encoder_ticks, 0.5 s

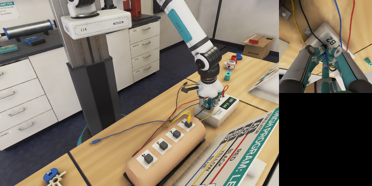R joints -21 71 67 27 39 -92, 659 313 87, -1 30 -95, -5 95 30, 10, tips 0 -15 148, 12 -2 148, 6 10 148, -6 9 148, -12 -2 147. Torso joints 861. Base. Camera 1012 -244 581, -71 40 -58, 52 85 -6
1804,2859,2812,2356,2486,998,10,0,-15,148,12,-2,148,6,10,148,-6,9,148,-12,-2,147,861,0,0,2048

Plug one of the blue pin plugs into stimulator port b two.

1804,2879,2799,2358,2482,994,0,0,-12,146,3,0,143,3,5,145,-2,2,144,-3,-1,143,861,0,0,2048
